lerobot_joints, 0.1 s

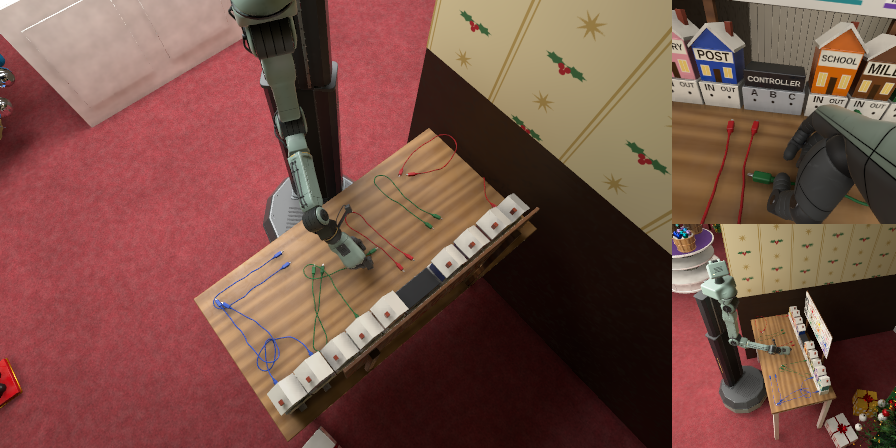R joints -20 -9 93 38 -54 -15, 413 277 31, -25 42 -87, 86 51 0, 11, tips 22 35 128, 23 78 131, 8 52 89, -13 48 80. Torso joints 788. Base. Camera 897 271 1485, -38 -7 -92, -9 99 -4
{"j1.pos": -19.7, "j2.pos": -8.7, "j3.pos": 92.9, "j4.pos": 37.5, "j5.pos": -54.1, "j6.pos": -15.2, "grip.pos": 9, "thumb_x.pos": 22.1, "thumb_y.pos": 35.3, "thumb_z.pos": 128.3, "index_x.pos": 23.2, "index_y.pos": 77.7, "index_z.pos": 130.9, "middle_x.pos": 8.2, "middle_y.pos": 52.4, "middle_z.pos": 89.0, "ring_x.pos": -13.4, "ring_y.pos": 48.3, "ring_z.pos": 79.9, "t1.pos": 788.3, "forward.pos": 0.0, "left.pos": 0.0, "turn_left.pos": 0.0}

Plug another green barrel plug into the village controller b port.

{"j1.pos": -22.9, "j2.pos": -9.1, "j3.pos": 90.4, "j4.pos": 37.5, "j5.pos": -49.8, "j6.pos": -14.2, "grip.pos": 9, "thumb_x.pos": 22.1, "thumb_y.pos": 35.2, "thumb_z.pos": 128.3, "index_x.pos": 23.1, "index_y.pos": 78.0, "index_z.pos": 130.9, "middle_x.pos": 8.2, "middle_y.pos": 52.4, "middle_z.pos": 88.7, "ring_x.pos": -13.4, "ring_y.pos": 48.5, "ring_z.pos": 79.1, "t1.pos": 788.3, "forward.pos": 0.1, "left.pos": 0.0, "turn_left.pos": 0.0}
